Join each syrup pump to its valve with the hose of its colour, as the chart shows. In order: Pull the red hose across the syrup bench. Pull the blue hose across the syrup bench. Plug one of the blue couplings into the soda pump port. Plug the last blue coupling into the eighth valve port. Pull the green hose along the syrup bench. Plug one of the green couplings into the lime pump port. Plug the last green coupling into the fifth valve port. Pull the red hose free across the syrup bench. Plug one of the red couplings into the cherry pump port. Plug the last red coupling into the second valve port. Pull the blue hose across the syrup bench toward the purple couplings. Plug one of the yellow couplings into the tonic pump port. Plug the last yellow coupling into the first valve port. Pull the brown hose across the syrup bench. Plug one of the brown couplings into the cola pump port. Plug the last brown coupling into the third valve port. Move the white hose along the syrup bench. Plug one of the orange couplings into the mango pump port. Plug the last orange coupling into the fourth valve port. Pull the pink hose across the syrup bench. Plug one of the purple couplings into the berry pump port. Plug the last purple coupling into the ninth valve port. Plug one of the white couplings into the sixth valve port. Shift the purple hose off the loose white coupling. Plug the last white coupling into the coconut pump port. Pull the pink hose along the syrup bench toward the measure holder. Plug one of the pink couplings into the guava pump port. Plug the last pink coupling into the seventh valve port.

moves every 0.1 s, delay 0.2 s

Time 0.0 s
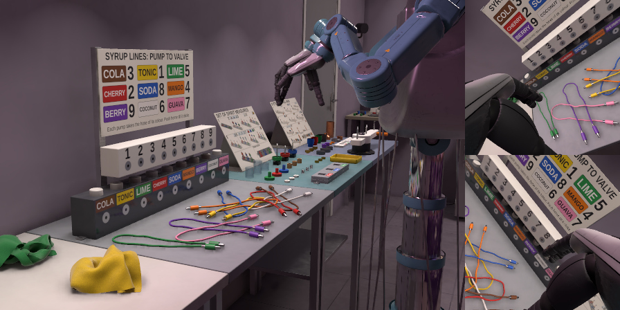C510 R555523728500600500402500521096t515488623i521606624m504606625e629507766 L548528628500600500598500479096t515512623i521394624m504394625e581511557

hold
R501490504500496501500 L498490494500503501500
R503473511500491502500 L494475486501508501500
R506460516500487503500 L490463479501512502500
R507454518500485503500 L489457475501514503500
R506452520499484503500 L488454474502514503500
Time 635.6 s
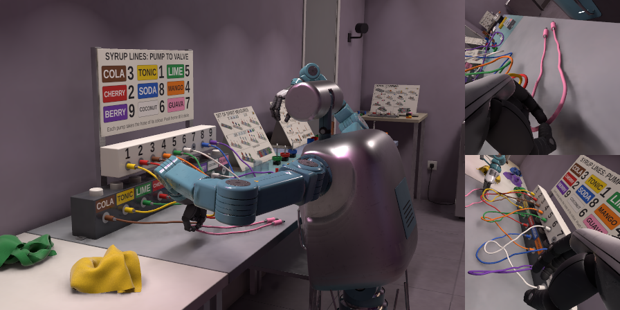C510 R549555768485598488413481455025t515527624i524567626m507567625e621566776 L475616613492599507449502414000t517462607i519447609m506455563e507577533

L516458495503500501500
L515456499503500501500
L514456501503501501500
L514456503503501501500
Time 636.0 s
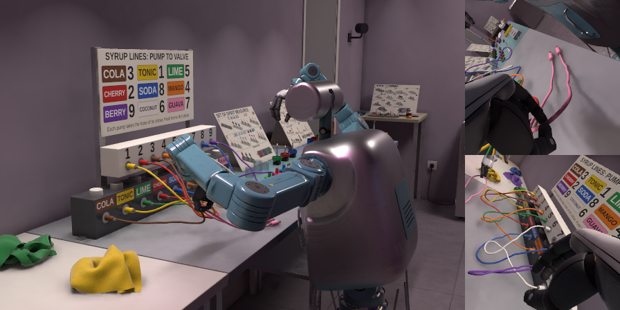C510 R549555768485598488413481455025t515527624i524567626m507567625e621566776 L482599609490599512449505414000t517462607i519447609m506455563e510576531

L513456504504500501500
L514456505504499501500
L514456506504500500500
L514456508504500500500e489483511
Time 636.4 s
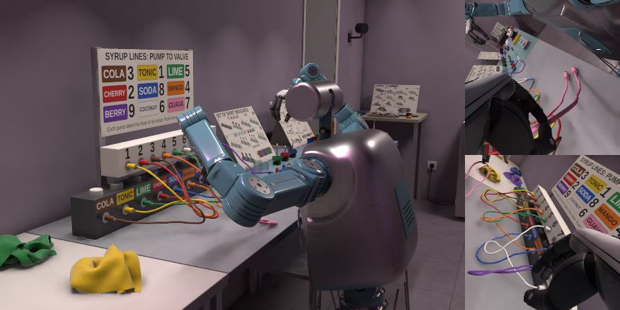C510 R549555768485598488413481455025t515527624i524567626m507567625e621566776 L488580610487598517449508414000t517462607i519447609m506455563e507572533

L514456509504500500500e489479512
L516456510504500500500e489478513
L516457512504500500500e488478515
L516457514504500500500e489475517
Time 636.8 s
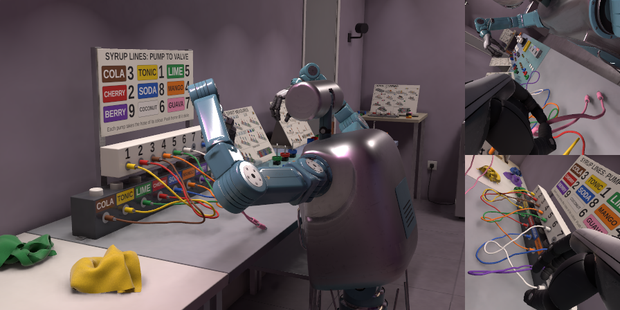C510 R549555768485598488413481455025t515527624i524567626m507567625e621566776 L494560614487597522449512415000t517462607i519447609m506455563e502564538

L516457514504500499500e488475520
L516456514504500499500e488476522
L515457514505499499500e488477524
L515459513505499499500e489478525
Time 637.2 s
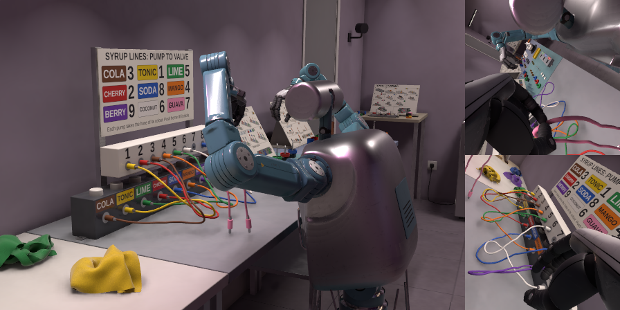C510 R549555768485598488413481455025t515527624i524567626m507567625e621566776 L501542620487595527449517416000t517462607i519447609m506455563e497554547

L514464512504500499500e492479524
L509477508
L503491503
hold
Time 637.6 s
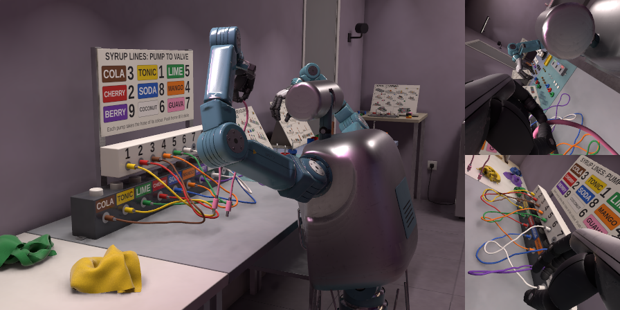C510 R549555768485598488413481455025t515527624i524567626m507567625e621566776 L507525626488594532450523416000t517462607i519447609m506455563e494545556

L500500500
hold
hold
hold
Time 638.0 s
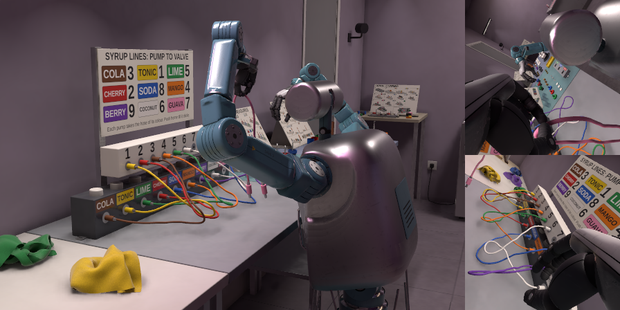C510 R549555768485598488413481455025t515527624i524567626m507567625e621566776 L507524626488594533450523416000t517462607i519447609m506455563e494545556

hold
hold
hold
hold
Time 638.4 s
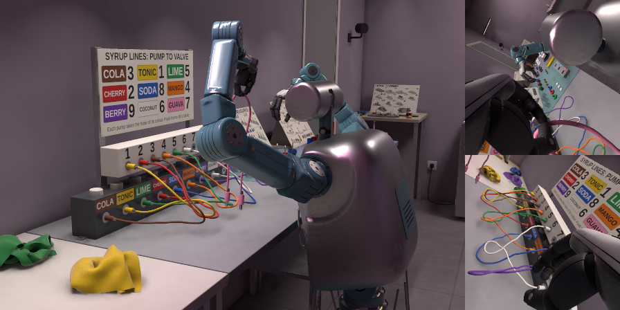C510 R549555768485598488413481455025t515527624i524567626m507567625e621566777 L507524626488594533450523416000t517462607i519447609m506455563e494545556

hold
hold
hold
hold
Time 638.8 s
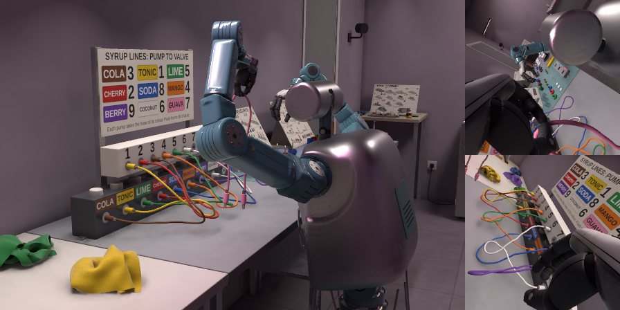C510 R549555768485598488413481455025t515527624i524567626m507567625e621566777 L507524626488594533450523416000t517462607i519447609m506455563e494545556

hold
hold
hold
hold
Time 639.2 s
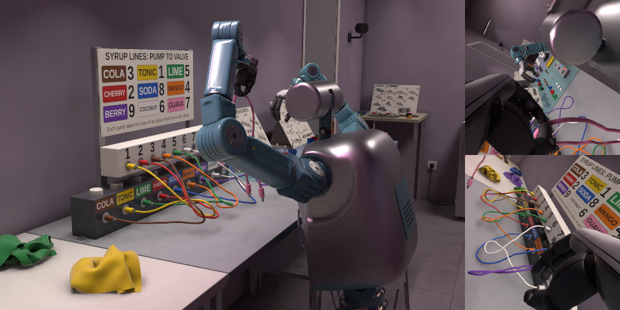C510 R549555768485598488413481455025t515527624i524567626m507567625e621566776 L507524626488594533450523416000t517462607i519447609m506455563e494545556

hold
hold
hold
hold
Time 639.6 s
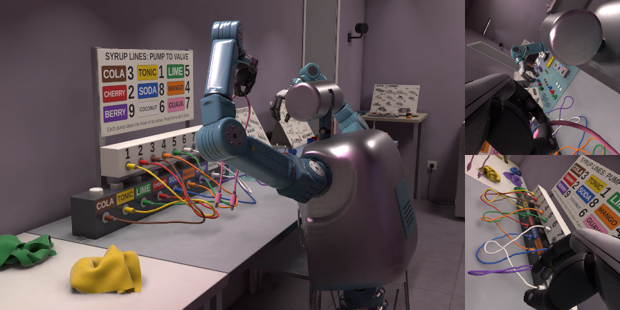C510 R549555768485598488413481455025t515527624i524567626m507567625e621566776 L507524626488594533450523416000t517462607i519447609m506455563e494545556

hold
hold
hold
hold
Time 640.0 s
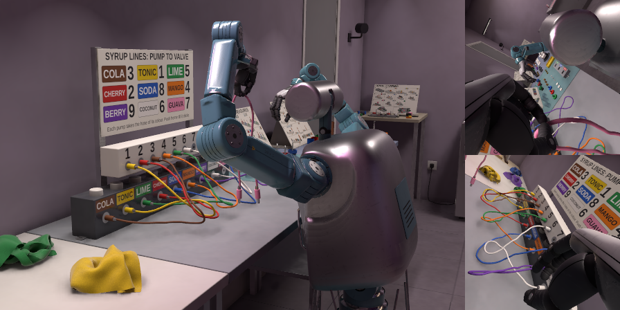C510 R549555768485598488413481455025t515527624i524567626m507567625e621566776 L507524626488594533450523416000t517462607i519447609m506455563e494545556

hold
hold
hold
hold
